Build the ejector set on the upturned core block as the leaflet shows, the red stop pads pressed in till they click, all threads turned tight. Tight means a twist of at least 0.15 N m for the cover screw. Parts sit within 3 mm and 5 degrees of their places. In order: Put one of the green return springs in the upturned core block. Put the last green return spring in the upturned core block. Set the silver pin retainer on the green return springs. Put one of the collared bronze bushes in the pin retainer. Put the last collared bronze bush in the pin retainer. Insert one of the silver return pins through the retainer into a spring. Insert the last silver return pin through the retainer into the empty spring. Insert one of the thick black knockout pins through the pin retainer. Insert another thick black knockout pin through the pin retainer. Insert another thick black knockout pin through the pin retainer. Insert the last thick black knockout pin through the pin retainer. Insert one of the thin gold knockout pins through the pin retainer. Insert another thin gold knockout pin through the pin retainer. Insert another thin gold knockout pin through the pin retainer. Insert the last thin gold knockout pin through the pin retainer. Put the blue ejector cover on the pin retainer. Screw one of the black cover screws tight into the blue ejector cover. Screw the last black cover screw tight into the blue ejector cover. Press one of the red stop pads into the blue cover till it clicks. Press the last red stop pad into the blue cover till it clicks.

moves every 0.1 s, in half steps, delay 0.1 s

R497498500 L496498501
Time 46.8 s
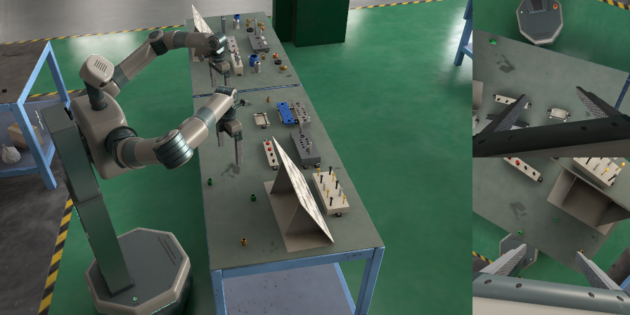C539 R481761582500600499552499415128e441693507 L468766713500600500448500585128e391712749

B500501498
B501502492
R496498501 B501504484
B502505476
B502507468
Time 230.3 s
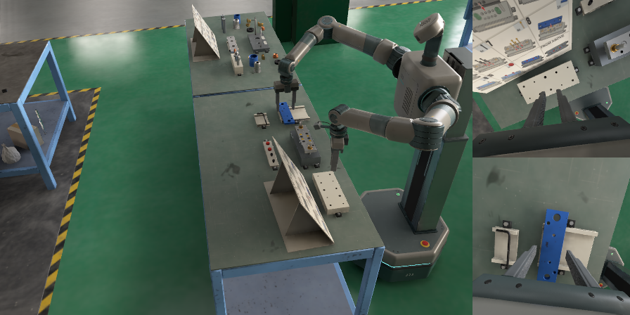C539 R553824758500600500599500514076e612730813 L590798599500600500513500599028e651714542

R503538503
R503532500
R503518500
R503508500
hold
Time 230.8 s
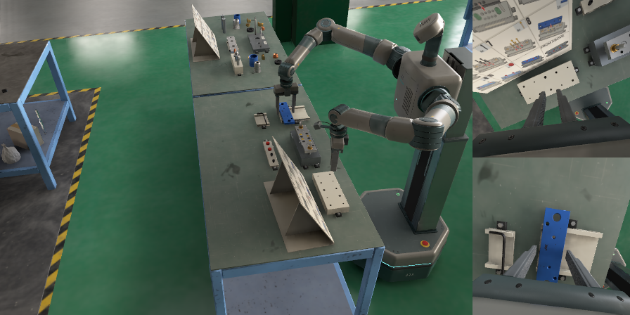C539 R553830759500600500599500513076e612733812 L590798599500600500513500599028e651714542

hold
hold
R502498499500500500460
R502498499500500500460
R503498500500500500460
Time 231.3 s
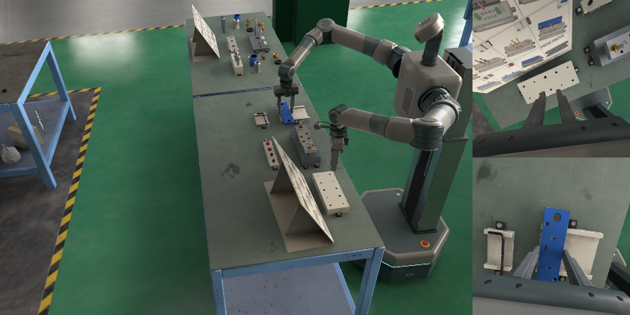C539 R553831759500600500599500513057e612733812 L590798599500600500513500599028e651714542

R503498500500500500490
R503494500500500500490e498492494
R502474499500500500490
R503446495
R506406476
R510374454
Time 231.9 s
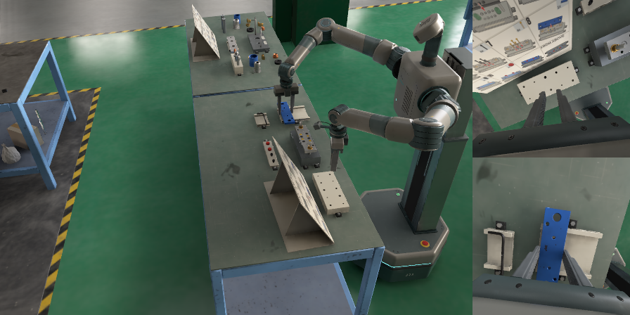C539 R553830759501600500599499513058e612731812 L589798599500600500513500599028e651714542

R520360419
R524366391e480428443
R529384366e468430421
R533404352e462436408
R535420342e459448398
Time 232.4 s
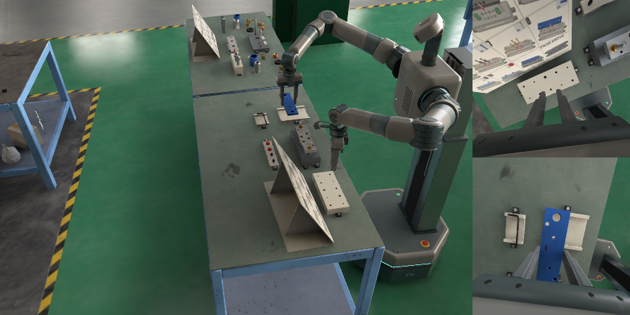C539 R556806743500600500599500513058e610719805 L590798599500600500513500599028e651714542

R536434338e458454388
R538446334e457460378
R538458334e459468371
R540470333e462476366
R538482337e465486363
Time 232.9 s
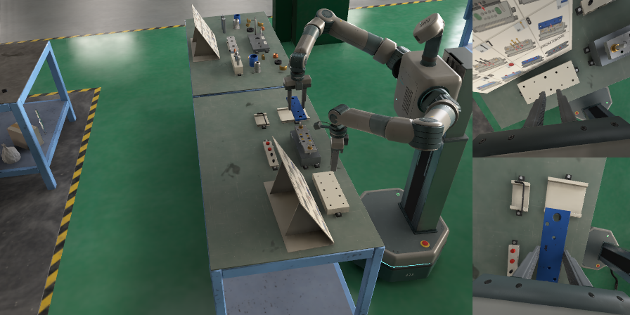C539 R563794711500600500599500513058e602709783 L590798599500600500513500599028e651714542

R534496351e472492371
R530508370
R524524402
R517534435
R509534465
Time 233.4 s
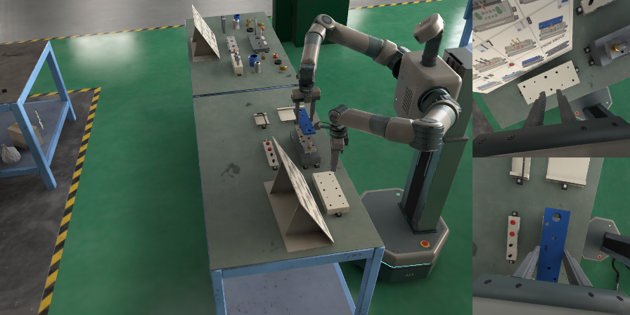C539 R569795681500600501599500513058e597707759 L590798599500600500513500599028e651714542

R505526488
hold
R504502502
hold
hold
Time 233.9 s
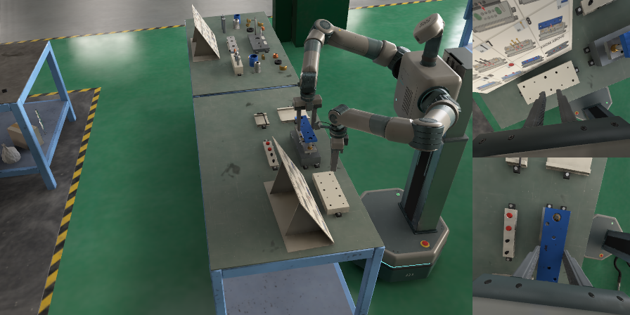C539 R569801677500600500599500513058e595711755 L590798599500600500514500599028e651714542

hold
hold
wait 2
R502490506
hold
hold
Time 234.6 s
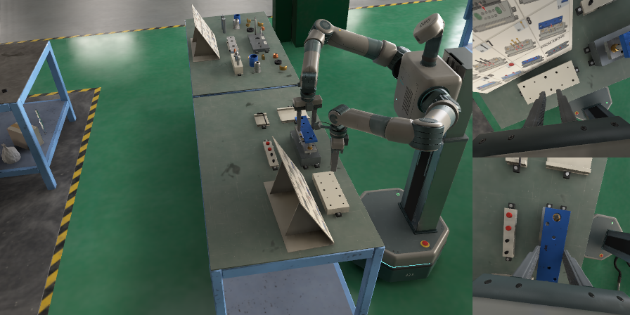C539 R569801677500600500599500513058e595711755 L590798599500600500513500599028e651714542

hold
hold
R504500502
R505508503
R504518505
R503522503
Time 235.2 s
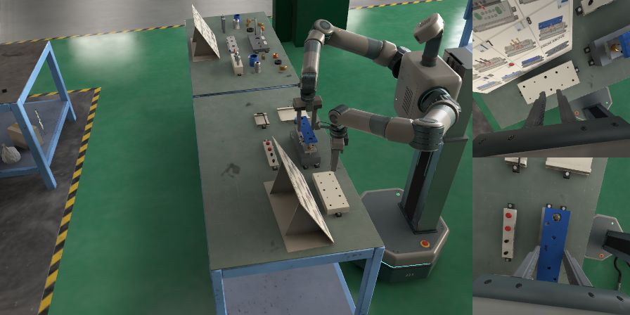C539 R570803677500600500599500513058e595711755 L590798599500600500513500599028e651714542

R503524503
R503526503
R503522503
R503518503
R503514503
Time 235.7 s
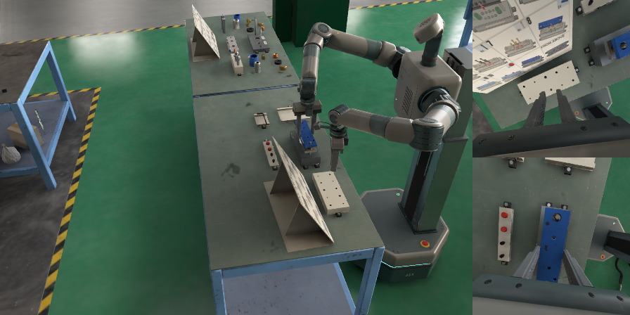C539 R570809677500600500599500513058e594715755 L590798599500600500513500599028e651714542

R504514502e496510493
R504512502e496510493
R503508500e496510493
Re498508494
R501496502
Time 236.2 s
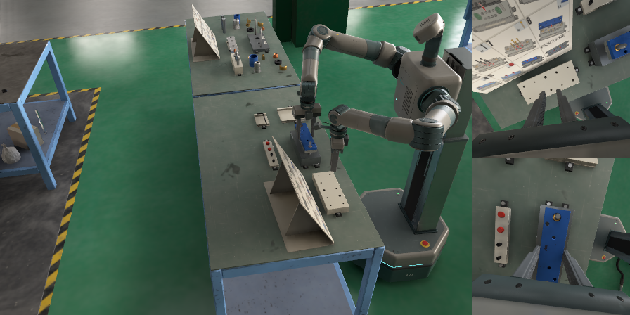C539 R570813677500600500599500513058e593717754 L590798599500600500513500599028e651714542

hold
hold
R501492502
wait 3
R503498503500500500510
R503498503500500500509
hold
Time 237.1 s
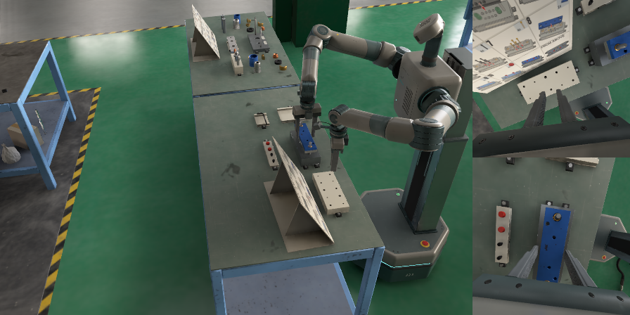C539 R569813677500600500599500513068e593717754 L590798599500600500513500599028e651714542

R502486506
R499466508
R492442531 L504496523500496500500
R482428561 L508492549500494500500
R468430600 L512488590500490500500
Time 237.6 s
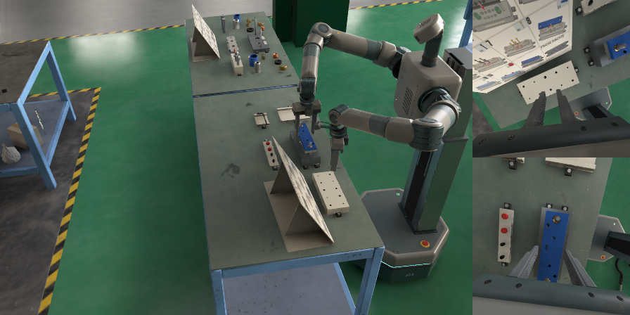C539 R569808679500600500599500513067e594715755 L590798600500600500513500599028e651714542

R457438630e527480604 L514486623500486500500e433464566
R450456650e529490613 L514486650500482500500e418456588
R447466658 L510488664500480500500e411454605
R445478659 L501490669502480499500e406460620
R445484659 L489492669502480499500e405466631
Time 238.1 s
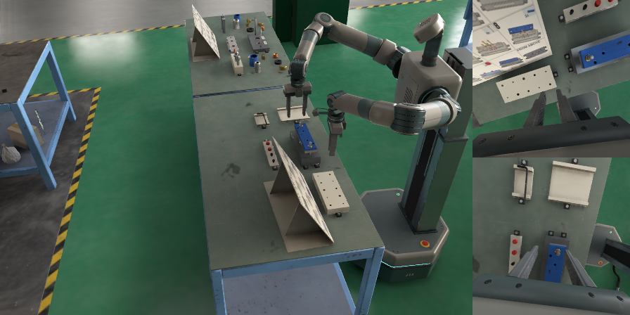C539 R559797706500600500599500513067e599711776 L592796626500600499502501600028e638707555

R444490661 L462496660502480499500e407480637
R445494662 L436502646501480502500e411496639
R445500659 L400510617501482502500e418518625
R447502655 L374518584501480502500e426536610
R452504640 L352526544501480502500e435552589
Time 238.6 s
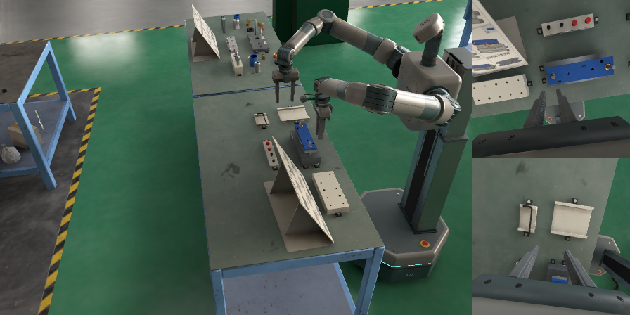C539 R548796738500600500599500513067e606715796 L580796655500600499488501599028e620702582

R458504625 L343534515501480502500e441564575
R465502603 L340544491501480502500e446576566
R472502583 L343554475503480503500e448586562
R480502560 L352568467501480504500e450592565
R487502540 L365582464500482503500
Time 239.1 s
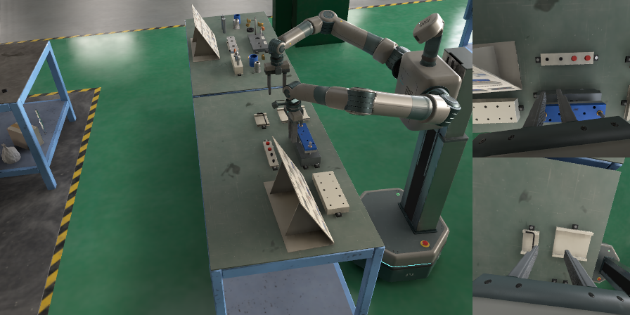C539 R540798761501600500599499513067e611719806 L549804658502600500474500597028e608714598

R496500522 L390592466500484503500
R499498511 L418598470500484503500
L449592478498488504500
L473580484498490504500
L488560489
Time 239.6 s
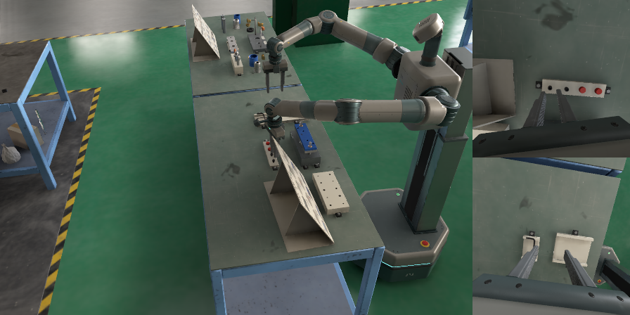C539 R538798765500600500599500513067e612720808 L530823654501600500464500593028e601733609

L498542491
L500524494
hold
hold
L503500497
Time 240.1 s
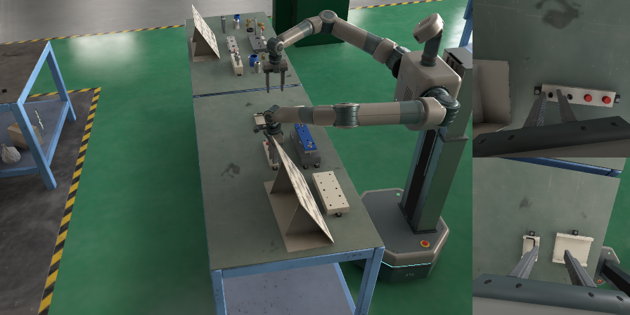C539 R538798765500600500599500513067e612720808 L529830653500600500462500593028e600738611

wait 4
R503496495 L505498496
R502496493
hold
hold
hold
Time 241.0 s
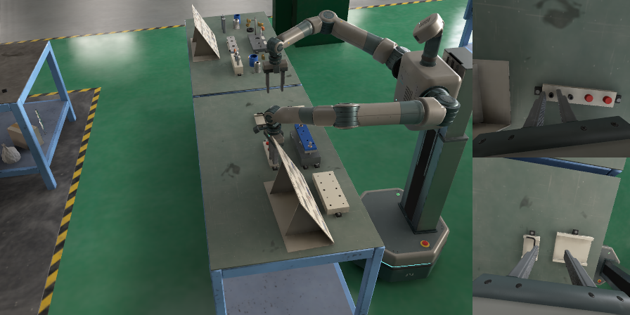C539 R538798764500600500599500513067e611720807 L529830652500600500462500593028e600738610

L503496497500500500472
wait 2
L503498497
hold
L503482497500498500500
L504460499500494500500
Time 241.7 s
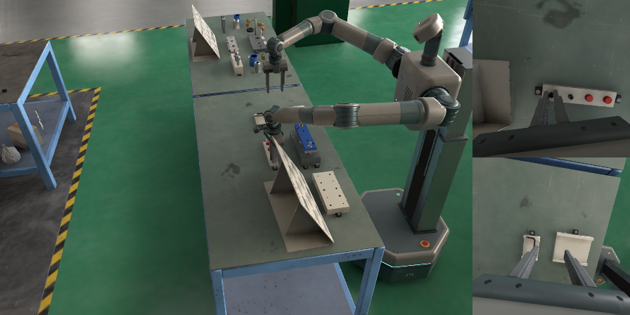C539 R538798764500600500599500513067e611720807 L529830652500600500462500593012e600738610

L506422500501480502500
L510388499501464502500
L521362503500448500500
L535346504500440500500
L559350510502434499500e532392482
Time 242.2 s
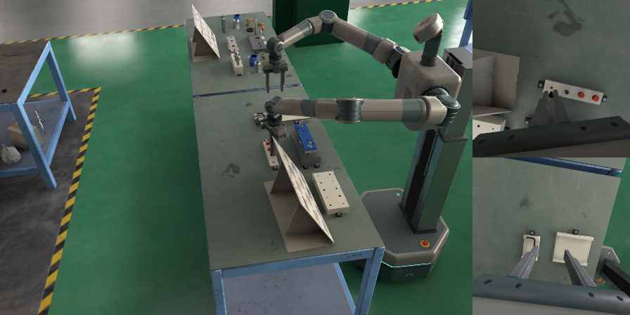C539 R538798764500600500599500513067e611720807 L530815652499600500448500585012e602728608

L583362513502434499500
L612394516500432497500
L638432521500434497500
L650478523500434497500
L653516523500436497500
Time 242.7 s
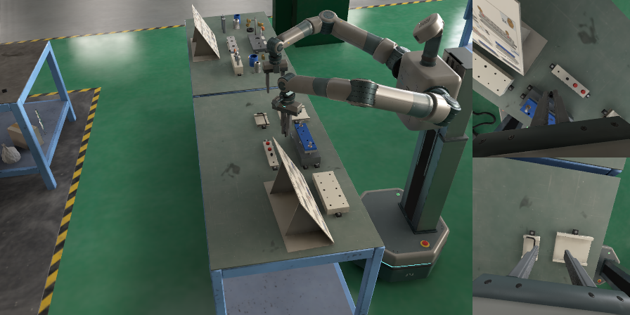C539 R538798764500600500599500513067e611720807 L546790656499600500415499553012e611705601

L640542521500440497500
L619556518500446497500
L591562513502454496500e508484503
L566562509502464499500e499496511
L542550506502476499500
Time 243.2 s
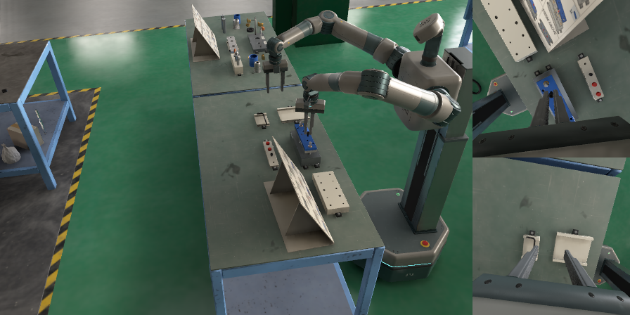C539 R538798764500600500599500513067e611720807 L572797660499600499401500515012e618695596

L523538502
L510522499
L506512498
hold
hold
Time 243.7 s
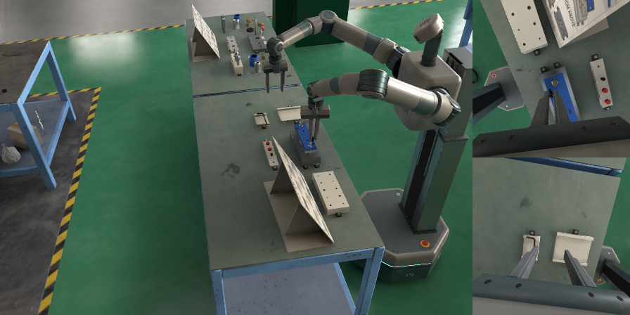C539 R538798764500600500599500513067e611720807 L577804661500600500400500505012e617696598

hold
L502498499
L503502497
L503506495
L503510495
L503510495
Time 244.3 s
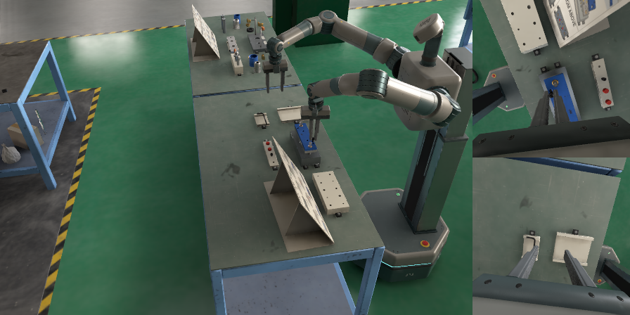C539 R538798764500600500599500513067e611720807 L577805661500600500400500505012e617696598

L503512497
L503512497
L503512497
L502498499
L502492499
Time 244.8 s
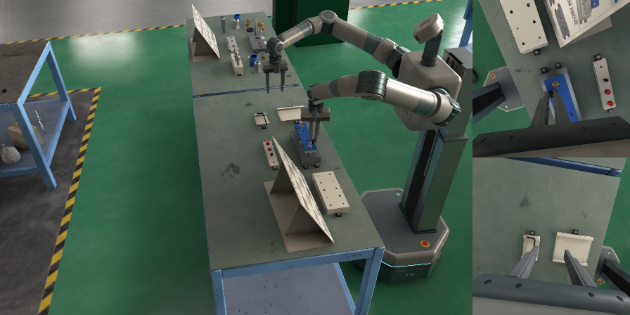C539 R538798764500600500599500513067e611720807 L577808660500600500400500505012e616697598

hold
hold
hold
hold
L503492497
L503488497
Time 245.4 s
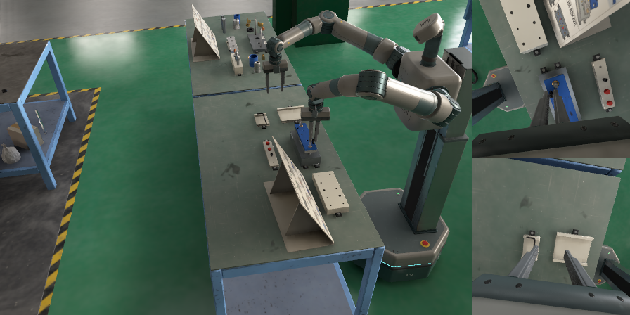C539 R538798764500600500599500513067e611720807 L577807660500600500400500505012e617697598

L503486497
hold
hold
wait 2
L504500499
L504504499
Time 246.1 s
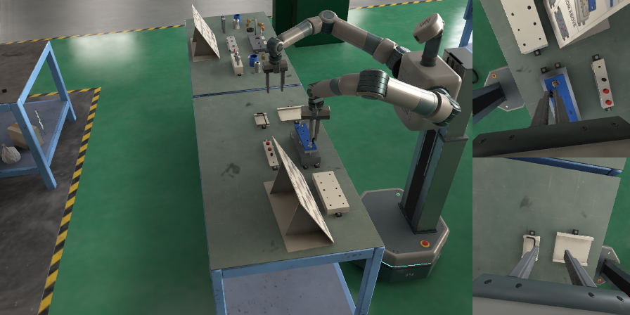C539 R538798764500600500599500513067e611720807 L577805660500600500400500505012e617696597

L504508499
L502512499
L502512499
L502512499
L503498497
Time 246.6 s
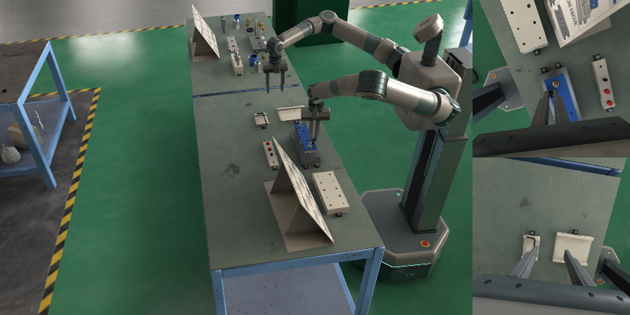C539 R538798764500600500599500513067e611720807 L577807660500600500400500505012e617697597

hold
hold
hold
hold
L502498499
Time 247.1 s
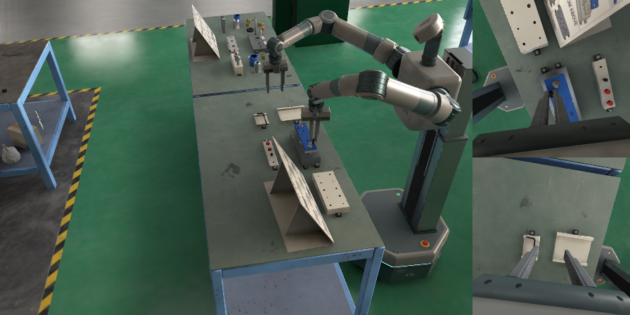C539 R538798764500600500599500513067e611720807 L577807660500600500400500505012e617697597

hold
L502494499
L502490499500498500500
L502488499
hold
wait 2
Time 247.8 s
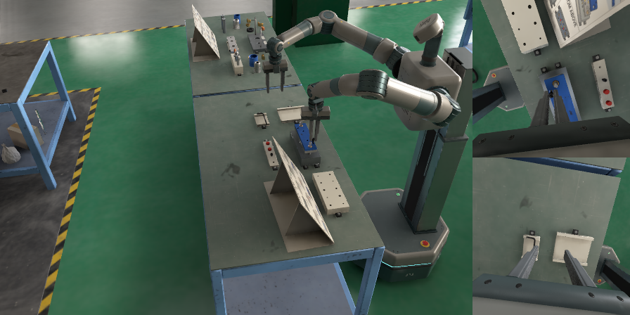C539 R538798764500600500599500513067e611720807 L577806660500600500400500504012e617696597

hold
L503500497
L503502497
L503506497
L503510497
L502512499
L502512499
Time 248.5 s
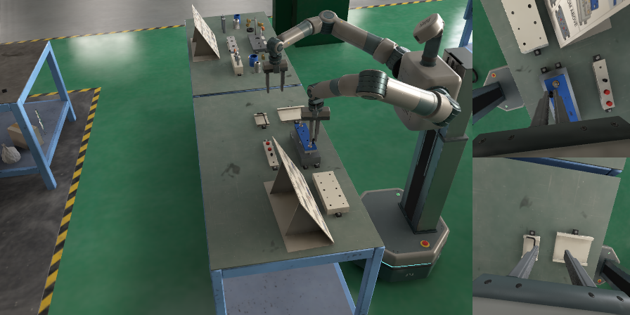C539 R538798764500600500599500513067e611720807 L577807660500600500400500504012e617696597

L502512499
L503512497
L503512497
L503510497501500502500
L502508499
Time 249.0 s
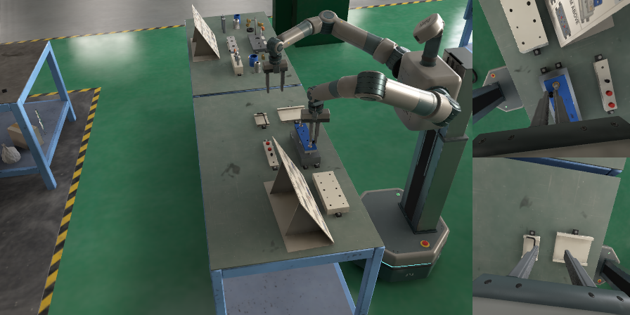C539 R538798764500600500599500513067e611720807 L577809660500600500400500504012e616698598

L502498499500500500500
hold
hold
hold
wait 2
L502498499501544502500
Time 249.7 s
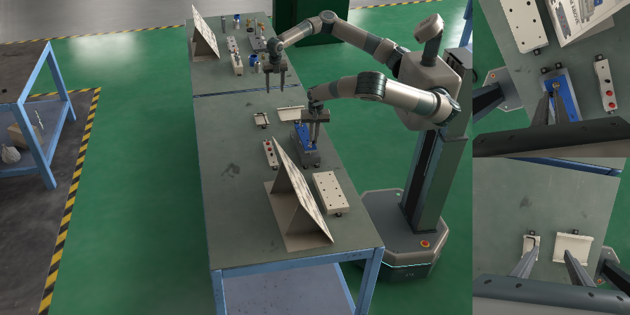C539 R538798764500600500599500513067e611720807 L577809660500600500400500504012e616698598

L502498499501590502500
L502498499501628502500
L502498499500640500500
L502498499501644502500
L502498499501646502500e489544475
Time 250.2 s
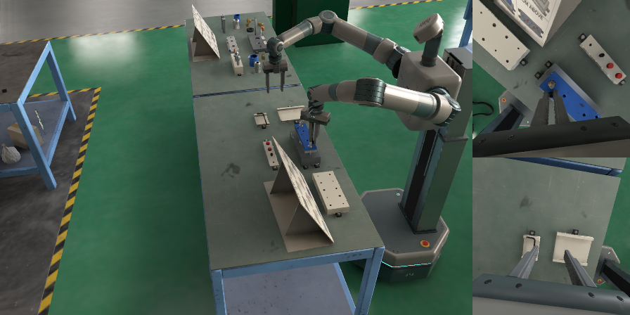C539 R538798764500600500599500513067e611720807 L577809660500600500418500558012e614703594

L502498499501646502500
L502498499500646500500
L502498499500646500500
L502498499500646500500e491538484
L502498499500646500500
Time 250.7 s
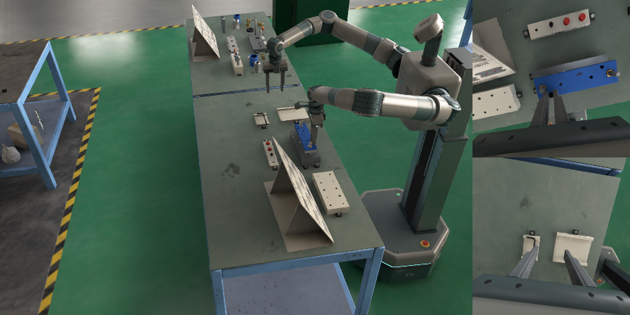C539 R538798764500600500599500513067e611720807 L577810660500600500505500600012e613711589

L502498499500646500500
L502498499500648500500e492534491
L502498499500648500500
L502498499500648500500
L502498499500646500500e495530491
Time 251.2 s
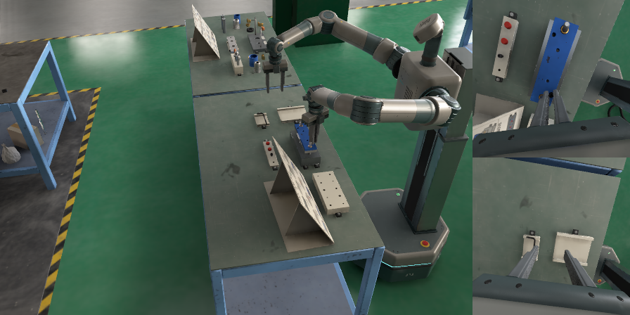C539 R538798764500600500599500513067e611720807 L577810660500600500588500548012e611718586

L502498499500646500500
L502498499500646500500
L502498499500646500500e495526494
L502498499500646500500
L502498499500646500500
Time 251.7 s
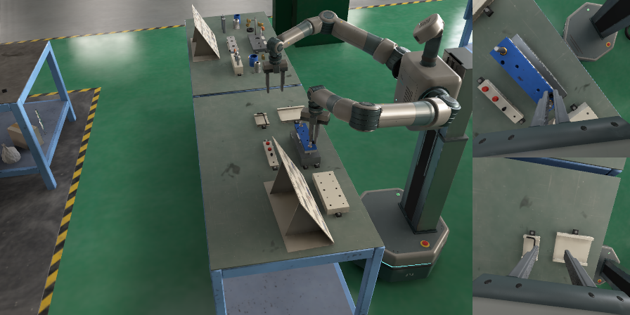C539 R538798764500600500599500513067e611720807 L577810660500600500587500451012e611723584

L502496499500640500500e496520498
L502496499500602500500
L502496499500558500500
hold
hold
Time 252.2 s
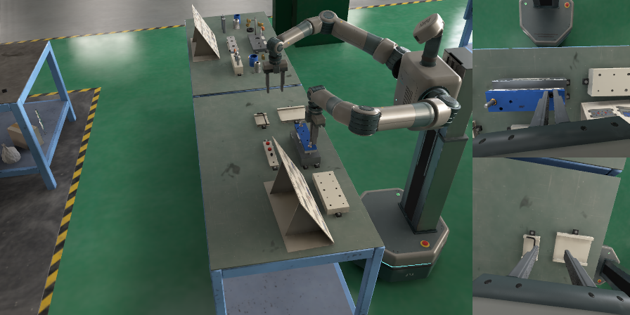C539 R538798764500600500599500513067e611720807 L577810660500600500523500403012e610726583

hold
hold
L502498499
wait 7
L502498499500456500540
L502498499500410500540
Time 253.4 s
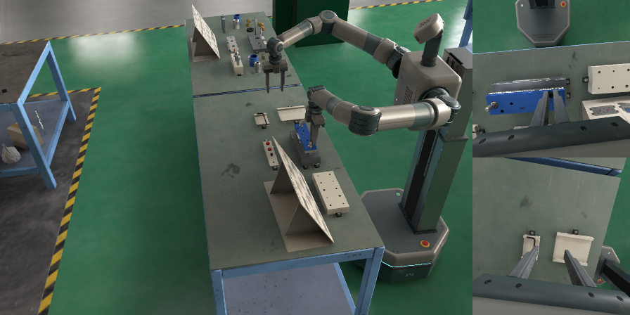C539 R538798764500600500599500513067e611720807 L577810660500600500520500402012e610727583

L502498499500374500540e501484507
L503498500500360500526
L504496499500356500500
L503496497500354500500e502478509
L503498497501354502500
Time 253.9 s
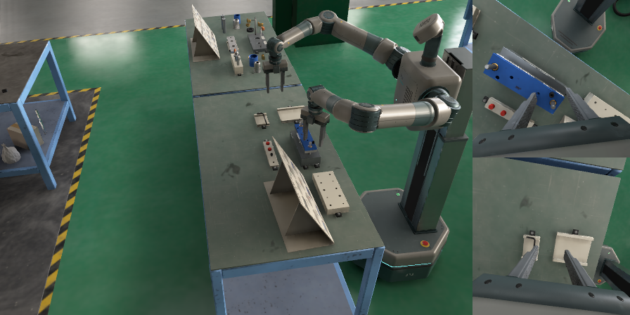C539 R538798764500600500599500513067e611720807 L577810660500600500582500443076e611723584

L502498499501354502500
L502498499500354500500e502476511
L502498499500354500500
L503498497500354500500
L502498499500354500500e503474513
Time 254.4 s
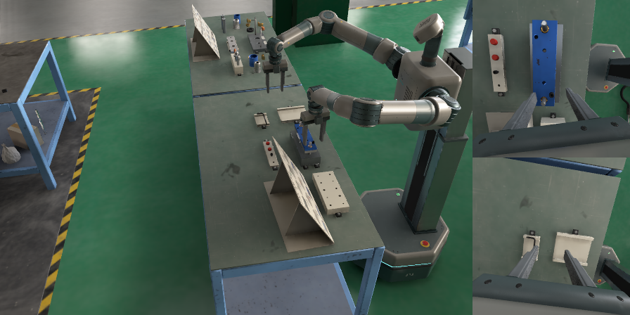C539 R538798764500600500599500513067e611720807 L577809660500600500592500540076e611718586

L503498497500354500500
L502498499500354500500
L503498500500352500500e505468517
L502498499501352502500
L503498497500354500500
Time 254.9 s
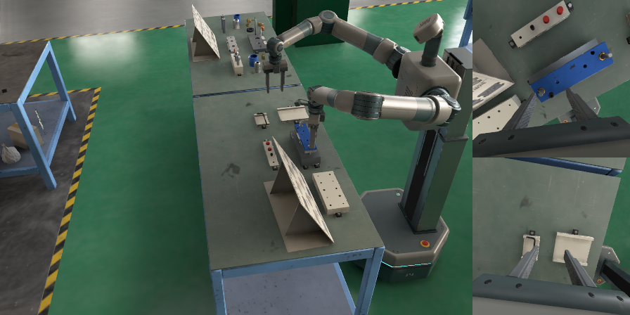C539 R538798764500600500599500513067e611720807 L577810660500600500515500599076e612712588

L503498497500354500500
L503498497500354500500e507464529
L502498499500354500500
L502498499500354500500
L503498500500362500500
